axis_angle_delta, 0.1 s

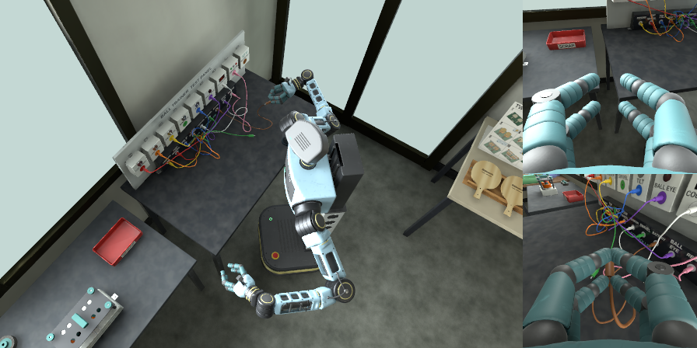R 117 -541 196, 89 34 -29, 35 -93 0, 0, tips 19 -4 130, 19 6 130, -19 8 131, -19 -8 131. L 402 357 255, 58 -70 -42, -77 -64 0, 21, tips 19 19 131, 19 -19 131, -19 -19 131, -19 19 131. Base. Camera 343 672 1731, -7 -45 -89, -99 11 3

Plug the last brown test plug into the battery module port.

right position: 0.3 -4.3 0.7; rotation: 0.00 -0.04 -1.00 13.3; thumb: 0.0 2.0 -1.2; index: 0.0 -3.1 -2.1; middle: 0.0 -3.2 -2.2; ring: 0.0 3.2 -2.2
left position: 0.0 0.0 0.0; rotation: 0.43 0.90 0.04 0.1; gripper: 2.2; thumb: 0.0 0.0 0.0; index: 0.0 0.0 0.0; middle: 0.0 0.0 0.0; ring: 0.0 0.0 0.0
base: 0.0 0.0 0.0
